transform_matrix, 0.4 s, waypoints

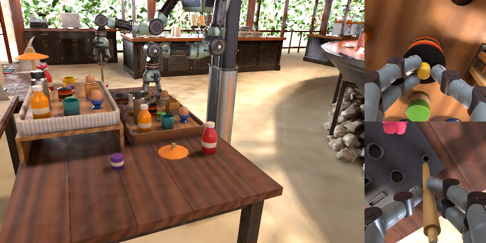R 588 -216 977, 4 0 -100, 83 -55 4, 1, tips 0 -10 145, 12 9 147, -12 7 146. L 420 235 868, 3 0 -100, -97 -25 -3, 10, tips 0 15 146, 12 -12 147, -12 -13 147. Base. Camera 775 1456 1259, -36 -85 -37, -92 38 3
right matrix: 0.549 0.835 0.044 0.588 0.835 -0.550 0.003 -0.216 0.027 0.035 -0.999 0.977; gripper: 0.001; thumb: 0.000 -0.010 0.145; index: 0.012 0.009 0.147; middle: -0.012 0.007 0.146
left matrix: 0.246 -0.969 0.032 0.420 -0.969 -0.246 0.003 0.235 0.005 -0.031 -0.999 0.868; gripper: 0.010; thumb: 0.000 0.015 0.146; index: 0.012 -0.012 0.147; middle: -0.012 -0.013 0.147
base: 0.000 0.000 0.000

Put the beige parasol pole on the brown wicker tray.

right matrix: 0.668 0.724 0.174 0.543 0.735 -0.678 0.002 -0.240 0.120 0.127 -0.985 1.040; gripper: 0.000; thumb: 0.000 -0.007 0.144; index: 0.012 0.006 0.146; middle: -0.012 0.005 0.146
left matrix: 0.296 -0.954 0.037 0.419 -0.955 -0.297 -0.022 0.235 0.032 -0.029 -0.999 0.898; gripper: 0.065; thumb: 0.000 0.044 0.145; index: 0.012 -0.043 0.147; middle: -0.012 -0.043 0.146
